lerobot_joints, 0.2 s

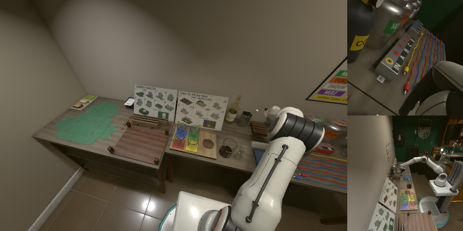R joints 26 50 73 -64 58 79, 674 -434 90, -1 -4 -100, -1 -100 4, 4, tips 22 48 177, 22 86 179, 9 62 105, -14 57 94, -31 55 84. Torso joints 566. Base. Camera 22 174 817, 70 17 -69, 24 -97 0
{"j1.pos": 26.1, "j2.pos": 49.6, "j3.pos": 73.1, "j4.pos": -64.0, "j5.pos": 58.1, "j6.pos": 78.8, "grip.pos": 3, "thumb_x.pos": 21.6, "thumb_y.pos": 48.1, "thumb_z.pos": 176.7, "index_x.pos": 22.4, "index_y.pos": 85.5, "index_z.pos": 178.6, "middle_x.pos": 8.8, "middle_y.pos": 61.9, "middle_z.pos": 105.2, "ring_x.pos": -13.8, "ring_y.pos": 57.1, "ring_z.pos": 93.5, "little_x.pos": -30.5, "little_y.pos": 55.4, "little_z.pos": 84.2, "t1.pos": 565.6, "forward.pos": 0.0, "left.pos": 0.0, "turn_left.pos": 0.0}

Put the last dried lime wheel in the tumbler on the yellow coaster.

{"j1.pos": 26.7, "j2.pos": 52.0, "j3.pos": 72.6, "j4.pos": -65.0, "j5.pos": 55.2, "j6.pos": 81.5, "grip.pos": 3, "thumb_x.pos": 21.4, "thumb_y.pos": 47.3, "thumb_z.pos": 177.1, "index_x.pos": 22.2, "index_y.pos": 85.6, "index_z.pos": 178.6, "middle_x.pos": 9.3, "middle_y.pos": 62.2, "middle_z.pos": 105.3, "ring_x.pos": -13.8, "ring_y.pos": 57.1, "ring_z.pos": 93.6, "little_x.pos": -29.7, "little_y.pos": 55.9, "little_z.pos": 83.7, "t1.pos": 565.6, "forward.pos": 0.0, "left.pos": -0.1, "turn_left.pos": 0.0}
